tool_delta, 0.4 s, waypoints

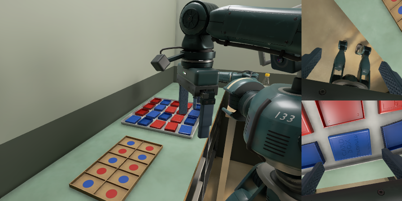R 315 462 1211, 0 100 0, 42 0 91, 110. L 94 185 389, 0 100 0, -18 0 98, 110. Base. Camera 549, 0 34 94, 100 0 0

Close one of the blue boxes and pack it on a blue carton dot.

R499506502500500505500 L500500500 B500500500
